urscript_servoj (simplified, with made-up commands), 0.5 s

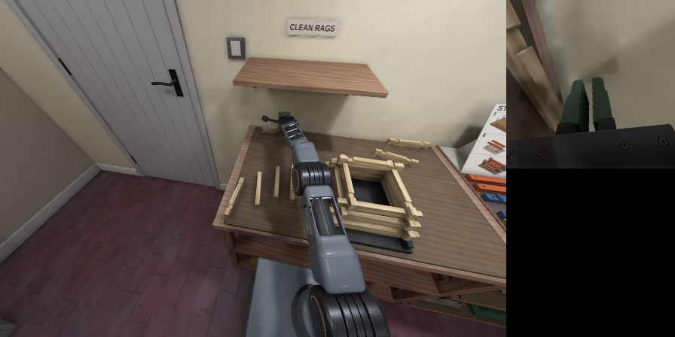R joints -14 71 32 -20 11 111, 854 189 889, 90 16 -40, 39 7 92, 9. Torso joints 372. Base. Camera 17 182 1398, 66 13 -74, 20 -98 0
servoj([-0.2495, 1.2421, 0.5524, -0.3513, 0.1997, 1.9451])
rq_move(231)
set_torso([0.372])
set_base([0.000, 0.000, 0.0000])

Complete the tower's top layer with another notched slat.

servoj([-0.2507, 1.2592, 0.5473, -0.3855, 0.1943, 1.9810])
rq_move(255)
set_base([0.000, 0.000, 0.0001])
